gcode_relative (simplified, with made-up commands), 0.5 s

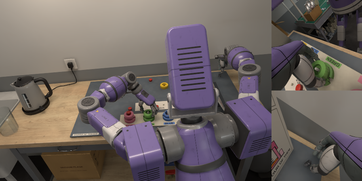R 691 -502 68, 0 0 -100, 94 -35 0, 24, tips 15 27 124, 24 66 126, 6 66 125, -10 40 66. L 461 75 66, 0 0 -100, 64 77 0, 46, tips 15 -16 124, 24 -77 125, 7 -77 125, -10 -43 56. Base. Camera -369 233 855, 80 -10 -59, -22 -97 -12

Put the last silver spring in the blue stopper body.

T1 G91 G1 X0.0 Y0.0 Z0.0 A0.0 B0.0 C0.0 S24.8
T2 G91 G1 X0.5 Y-0.3 Z-0.2 A-0.1 B-0.1 C-59.3 S31.6
T2 M100 (thumb) -0.5 4.0 1.1
T2 M100 (index) 0.2 -2.9 -0.1
T2 M100 (middle) 0.1 -2.1 0.7
